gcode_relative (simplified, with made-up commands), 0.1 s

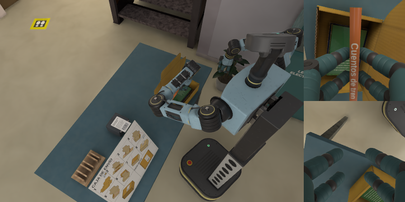R 352 -301 980, 11 0 -99, -70 71 -7, 28, tips 19 -22 131, 19 22 131, -19 22 131, -19 -21 131. L 429 35 997, 26 11 -96, 88 39 28, 5, tips 18 10 130, 19 -11 131, -19 -11 130, -19 10 130. Base. Camera -119 676 2121, 43 -32 -84, -64 -77 -4

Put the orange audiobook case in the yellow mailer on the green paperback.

T1 G91 G1 X0.0 Y0.0 Z0.0 A0.0 B0.0 C0.0 S28.1
T2 G91 G1 X4.5 Y-13.3 Z-0.8 A0.4 B-0.5 C-2.3 S0.0
